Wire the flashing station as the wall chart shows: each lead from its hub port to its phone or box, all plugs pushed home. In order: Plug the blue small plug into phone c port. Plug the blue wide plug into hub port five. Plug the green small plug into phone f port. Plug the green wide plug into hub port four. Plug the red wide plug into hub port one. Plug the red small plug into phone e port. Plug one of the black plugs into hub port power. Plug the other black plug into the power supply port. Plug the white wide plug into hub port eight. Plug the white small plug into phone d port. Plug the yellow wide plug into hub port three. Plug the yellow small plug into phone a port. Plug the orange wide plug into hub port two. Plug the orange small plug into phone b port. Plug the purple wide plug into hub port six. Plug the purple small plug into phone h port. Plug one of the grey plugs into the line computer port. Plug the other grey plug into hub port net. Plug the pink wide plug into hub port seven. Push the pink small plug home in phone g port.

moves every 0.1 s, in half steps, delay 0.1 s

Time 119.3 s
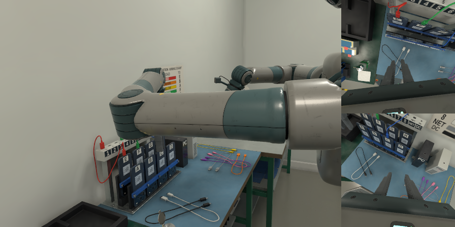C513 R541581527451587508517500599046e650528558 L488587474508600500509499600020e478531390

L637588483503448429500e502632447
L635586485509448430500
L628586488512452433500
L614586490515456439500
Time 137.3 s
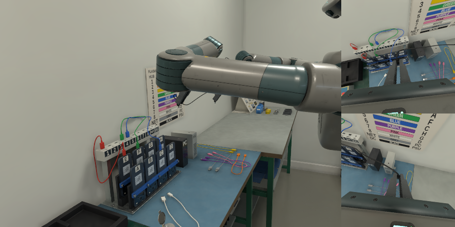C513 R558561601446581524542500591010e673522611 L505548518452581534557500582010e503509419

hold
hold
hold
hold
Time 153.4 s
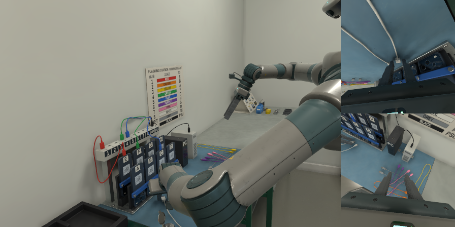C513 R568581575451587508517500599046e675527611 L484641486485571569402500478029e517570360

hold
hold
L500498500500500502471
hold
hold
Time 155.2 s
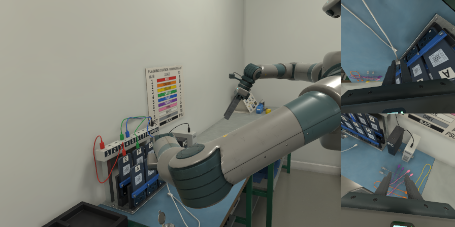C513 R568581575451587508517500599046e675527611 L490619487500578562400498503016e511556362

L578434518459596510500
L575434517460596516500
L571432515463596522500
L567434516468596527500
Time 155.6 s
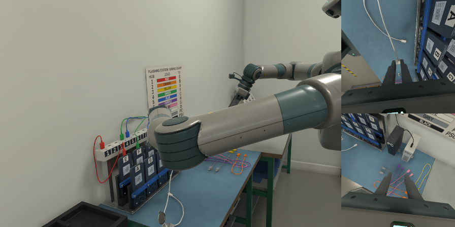C513 R568581575451587508517500599046e675527611 L503608491522591536417498556016e503546380

L563434516473598533500
L560434519477598536500e493428621
R502498498 L558432521482596539500e499426609
L554432524488594540500e506426600
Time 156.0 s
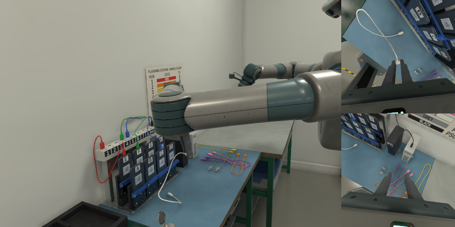C513 R568581575451587508517500599046e675527611 L515596495514599507469498595016e500531405

L553432526494594541500e509430584
L553432530500594540500
L554430532506594541500
L554430536512594539500
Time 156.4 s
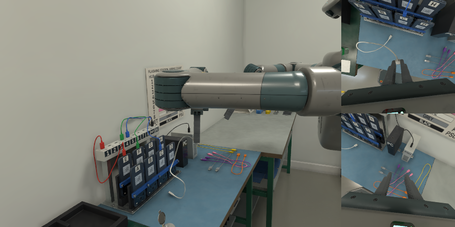C513 R568582575451587508517500599046e675527611 L523585500493600503519498598016e501522416

R498500490500498502500 L555428538518594536500
R493506479500494502500 L557426540523592533500
R482518452501484504500 L554416536524582527500
R470528426501474506500 L545400529521568521500
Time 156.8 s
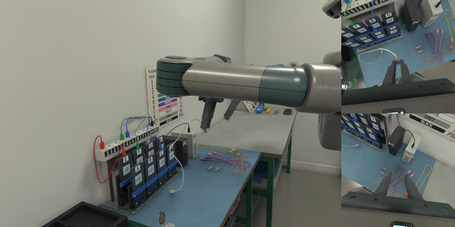C513 R567583572450586506513500599046e673528611 L533571508478594525573499568016e503511419

R457542395502464510500 L531380519514546512500
R450550374500458512500e423536500 L518360509509526507500e514422486
R446554363498452514500e414542495 L509346503e521408489
R446554361498452514500e412548492 L504340499e525408492
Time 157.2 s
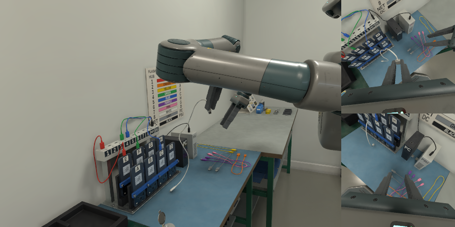C513 R558591553444583494489500599046e661534611 L537548511479591536586500551016e505499417

R450554364496452513500e411552486 L504342497e530410495
R454550374496456513500e416550483 L504354497
R464538400498466510500e435544484 L502384498
R475524429497476509500e453528487 L502418498
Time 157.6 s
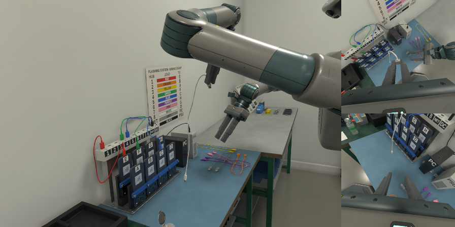C513 R550600531442579478464500593046e646542608 L538523511479591536586500551016e510484416

R488514461e476520492 L501454496
R495504483
R499500492500498500500
hold
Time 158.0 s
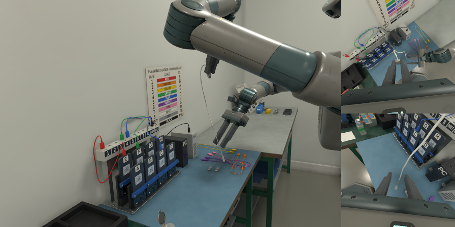C513 R548602527442577474459500591046e643545607 L538518511479591536586500551016e511481416

hold
hold
hold
hold
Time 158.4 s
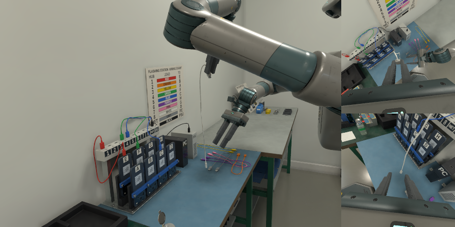C513 R548602526443578474458500591046e643545607 L538518511479591536586500551016e511481416

hold
L501500496
hold
hold
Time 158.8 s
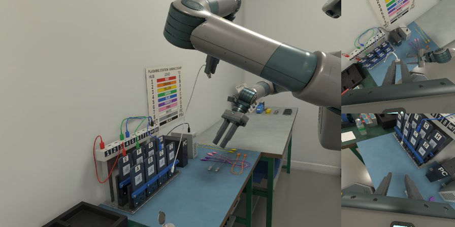C513 R548602526443578474458500591046e643545607 L538518511479591536586500551016e511481416

hold
hold
hold
R502498498
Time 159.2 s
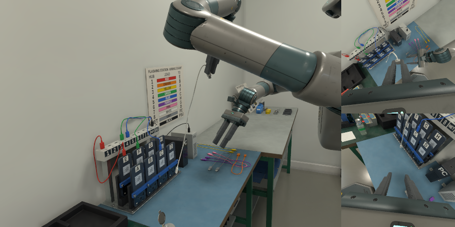C513 R548602526443578474458500591046e643545607 L538518511479591536586500551016e511481416

hold
hold
hold
hold
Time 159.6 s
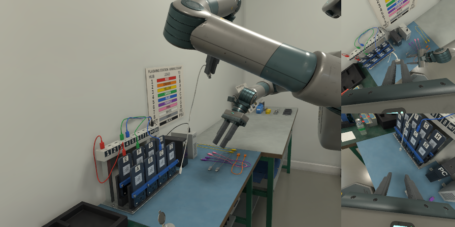C513 R548602526443578474458500591046e643544607 L538518511479591536586500551016e511481416

hold
hold
hold
hold
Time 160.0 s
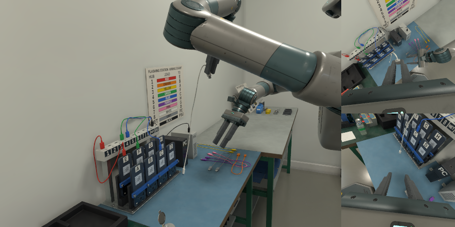C513 R548602526443578474458500591046e643544607 L538518511479591536586500551016e511481416

hold
hold
hold
hold
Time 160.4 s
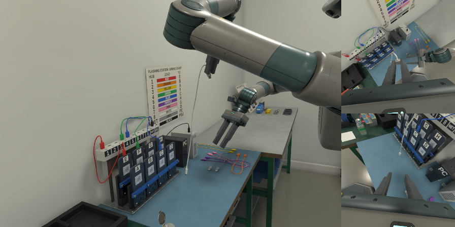C513 R548602526443578474458500591046e643544607 L538518511479591536586500551016e511481416

hold
hold
hold
hold
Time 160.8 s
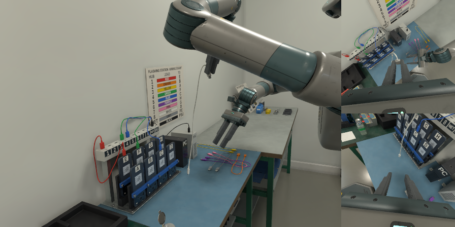C513 R548602526443578474458500591046e643544607 L538518511479591536586500551016e511481416

hold
hold
hold
hold
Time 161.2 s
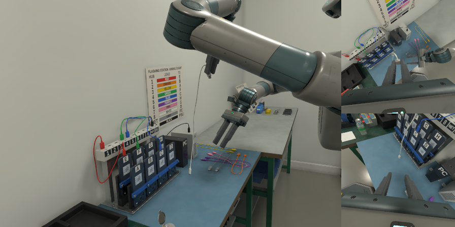C513 R548602526443578474458500591046e643544607 L538518511479591536586500551016e511481416

hold
hold
hold
hold
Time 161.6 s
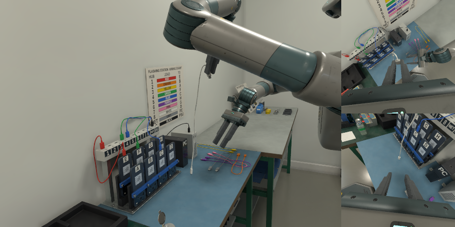C513 R548602526443578474458500591046e643544607 L538518511479591536586500551016e511481416

hold
hold
hold
hold
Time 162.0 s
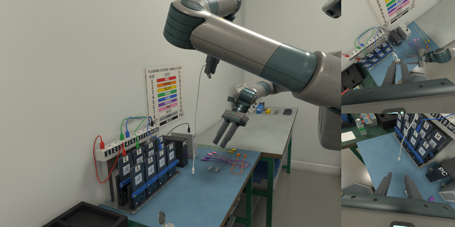C513 R548602526443578474458500591046e643544607 L538518511479591536586500551016e511481416

hold
hold
hold
hold
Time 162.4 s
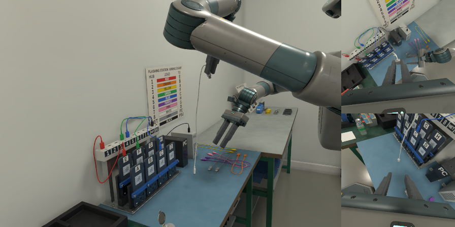C513 R548602526443578474458500591046e643544607 L538518511479591536586500551016e511481416

hold
hold
hold
hold
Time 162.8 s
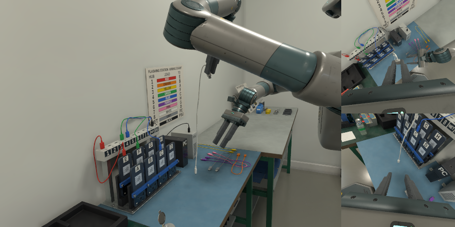C513 R548602526443578474458500591046e643544607 L538518511479591536586500551016e511481416

hold
hold
hold
hold
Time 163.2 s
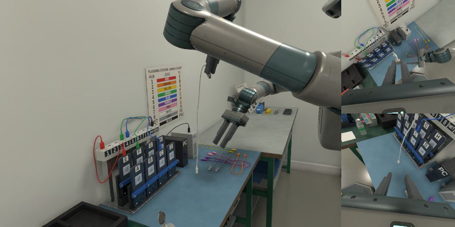C513 R548602526443578474458500591046e643544607 L538518511479591536586500551016e511481416

hold
hold
hold
hold
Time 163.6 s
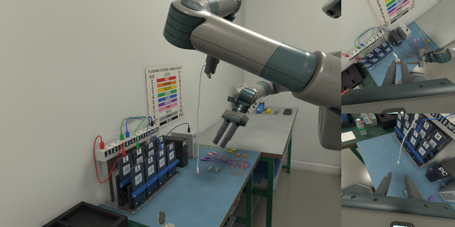C513 R548602526443578474458500591046e643544607 L538518511479591536586500551016e511481416

hold
hold
hold
hold
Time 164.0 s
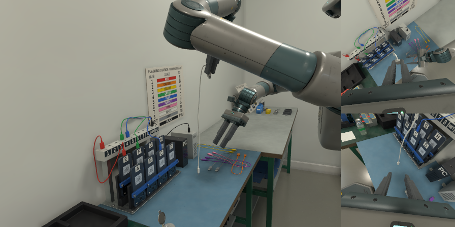C513 R548602526443578474458500591046e643544607 L538518511479591536586500551016e511481416

hold
hold
hold
hold
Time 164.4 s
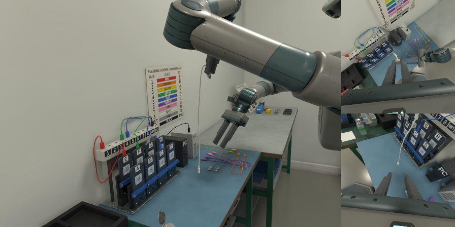C513 R548602526443578474458500591046e643544607 L538518511479591536586500551016e511481416

hold
hold
hold
hold
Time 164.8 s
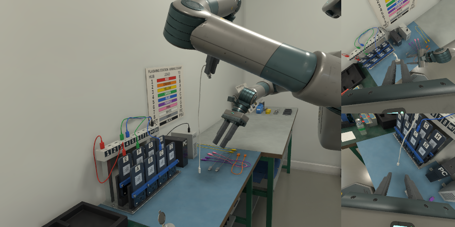C513 R548602526443578474458500591046e643544607 L538518511479591536586500551016e511481416

hold
hold
hold
hold
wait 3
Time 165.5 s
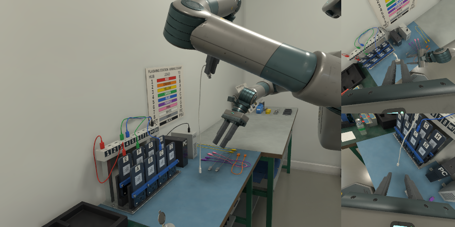C513 R548602526443578474458500591046e643544607 L538518511479591536586500551016e511481416

hold
R495508495500502500500
R488518490500504498500
R477538481501508496500
R466556475503512495500 L499498496
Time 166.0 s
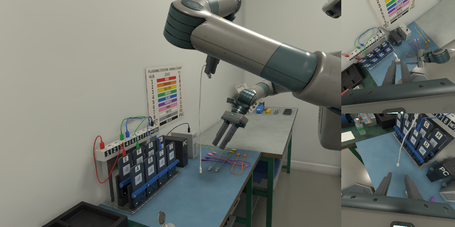C513 R546605525443578475460501592046e640547606 L538518511479591536586500551016e511481416

R457570470503516495500
R452576467503518493500
R452572467503518493500
R453566469503516495500
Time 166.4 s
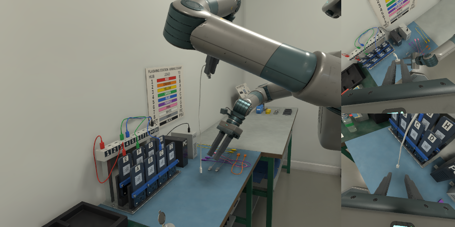C513 R538618520444581482470501595046e628557599 L537518510479591536586500551016e511481416

R454550475
R456536480502506500500
R459520484500504502500
R464514487
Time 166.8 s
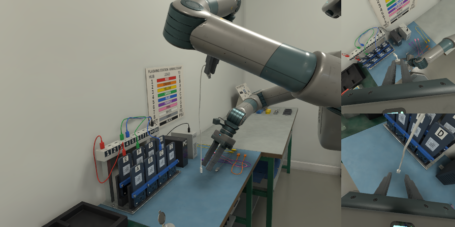C513 R530626517444582485474500597046e619563593 L537518510479591536586500551016e511481416

R470506490
R479502493501500504500
R489500496
hold
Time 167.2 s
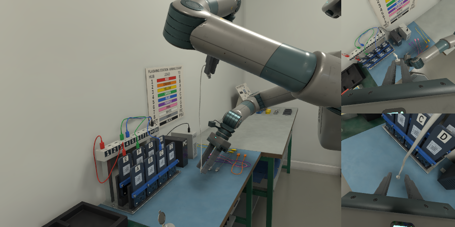C513 R526627515443581485475500597046e617564591 L537518510479591536586500551016e511481416

hold
hold
R504498499498504502500
R508498501497506505460
R508498501497506505460
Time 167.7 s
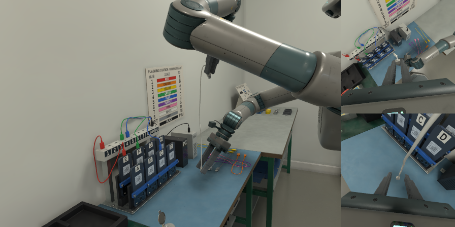C513 R526627515441580486476500597037e618566591 L537518510479591537586500551016e511481416

R506498501498504502463
hold
hold
hold
hold
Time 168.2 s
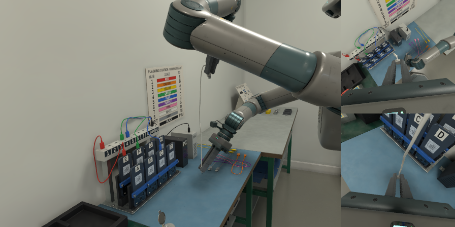C513 R527627516441579486478501598012e619567592 L537518510479591536586500551016e511481416

R505488503 L477496497
R510476513 L447492496
R517454532502502498500 L400490493500498500500
R526436549501504496500 L369488490502494502500
R535420571501512496500 L370492486503488504500
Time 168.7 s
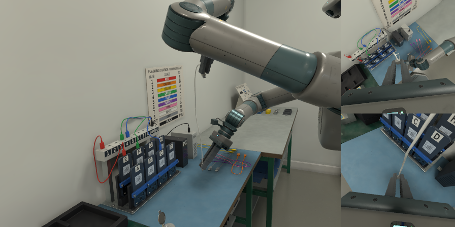C513 R528624518441579486478500598012e620564593 L529517510479591536586500551016e510483413

R544410586501518496500 L394498482505482505500
R552406601502526498500 L428502483505474507500
R556404611500532498500e578426546 L455506483507470507500
R557404617500534500500 L469510483507468507500
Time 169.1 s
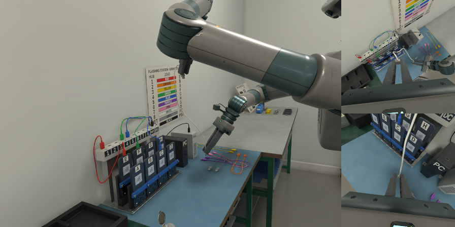C513 R536607535441581494490500600012e633550604 L508517507473589536579500561016e507487406

R555402619500536500500 L471516480507468505500
R549402620500534500500 L473530484505470505500
R541398617500534498500 L474548488505474507500
R528394617500534498500 L477572495507480509500
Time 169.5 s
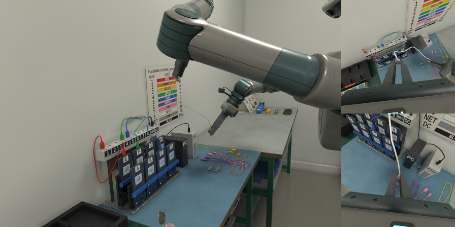C513 R544592553441580505508501600012e645541608 L504520505464587533568500573016e507488405

R520390616502534500500 L480594501507486509500
R512390616502532500500 L481604505507488509500e482558499
R507394610502530500500 L476606512507490509500e485556506
R496406604502524502500 L464594530507490509500
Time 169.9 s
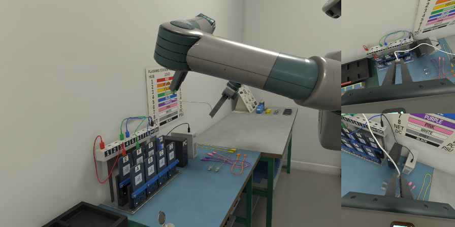C513 R548574574443581516528500596012e655530611 L499535505456584533560500580016e504496404

R480422594503514504500 L449578552507492509500
R460440583503504506500 L429558580507492509500
R447456575503496506500e486484498 L414542598506492511500
R439466566503490508500 L404532610506490511500
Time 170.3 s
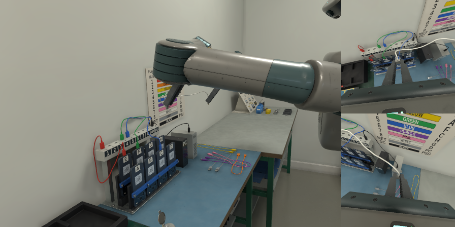C513 R545560591444580522538500593012e658525611 L491549513450580533555500583016e502504410

R439470562503488508500 L404528610508492511500
R448478553503490508500 L414534596507492509500
R458488539503492506500 L427542578505494509500
R473504524 L447554551
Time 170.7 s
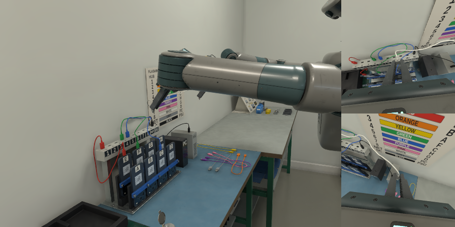C513 R533555604440578519531501595012e654523611 L473557534444576532550500586016e505511429

R485516510503498504500 L464564530
R496522501 L476568516
R500524498 L481566509502500502500
R502520498 L488554504
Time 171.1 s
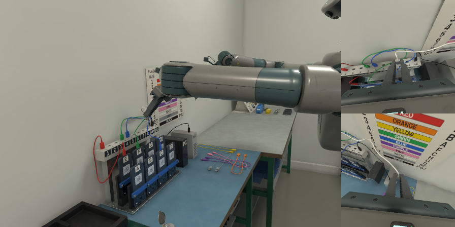C513 R531557606439577519530500595012e653525611 L467567540442575532549501587016e505517433

R502514498 L490536502
L496520501
hold
R501498496
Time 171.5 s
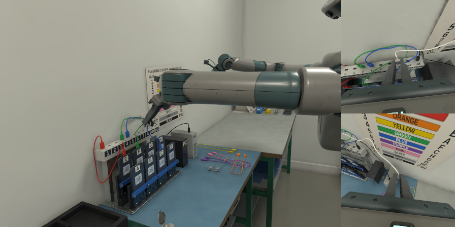C513 R531561606438576519530500595012e654526611 L465575541442575533549500587016e505522434

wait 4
R499496496
hold
hold
hold
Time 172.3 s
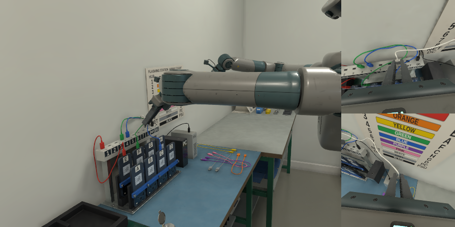C513 R530561606438576519530500595012e654526611 L465575541442574533549500587016e505522434

L486502500
L472510502502500500500
L472516502
L486518500
L500512500
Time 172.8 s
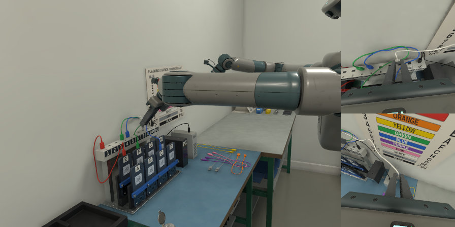C513 R530561606438576519530500595012e654526611 L461577542442575533549500587016e505523434

L510506500
L517500505
L519498507
L517498507
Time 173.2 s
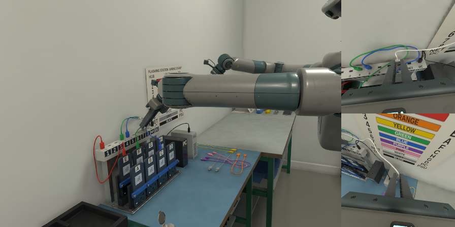C513 R530561606438576519530500595012e654526611 L462579543442574533549500587016e506524435

hold
L502498498
L493496491
L490496487
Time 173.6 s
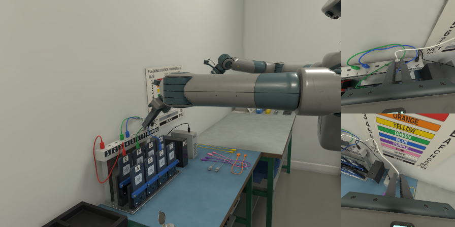C513 R530561606438576519530500595012e654526611 L464579544442574533549500587016e506524436

L494498487
L497500492
L495502497
L496504499
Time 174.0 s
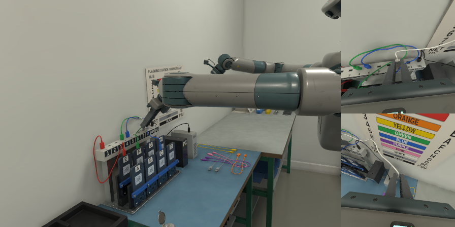C513 R530561606438576519530500595012e654526611 L462579543442574533549499587016e506524435

L498508498
L502512498500500502500
L502516498503500504500
L502518498503500506500
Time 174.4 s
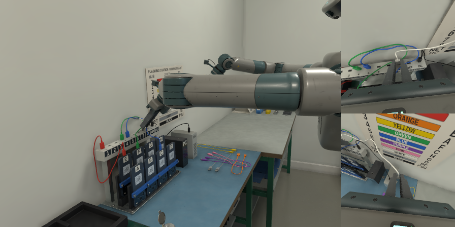C513 R531560606438576519530500595012e654526611 L462580543442574533549500587016e506525435

L501522496503500506500
L501524496503500504500
L501526496500500502500
L501524496500500500500
